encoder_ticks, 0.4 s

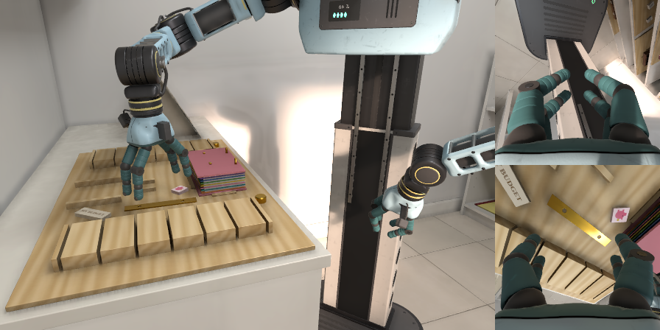R joints 47 56 -63 97 -111 85 41, 455 -287 878, -5 2 -100, -100 9 5, 106, tips 19 -60 132, 19 61 132, -19 62 131, -19 -61 131. L joints 32 45 -114 110 -140 38 3, 74 86 697, -31 -35 -88, 22 -93 29, 19, tips 19 18 131, 19 -18 131, -19 -18 131, -19 18 131. Torso joints 768. Base. Camera 894 213 1140, -79 -51 -34, -54 84 -2
2583,2684,1335,3148,780,3012,2518,106,19,-60,132,19,61,132,-19,62,131,-19,-61,131,2408,2556,752,3301,453,2481,2081,19,19,18,131,19,-18,131,-19,-18,131,-19,18,131,768,0,0,2048

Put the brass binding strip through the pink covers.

2576,2692,1323,3153,772,2990,2429,72,19,-42,128,19,44,130,-19,43,129,-19,-43,129,2408,2556,752,3301,453,2481,2081,20,19,18,131,19,-18,130,-19,-18,130,-19,18,130,768,0,0,2048
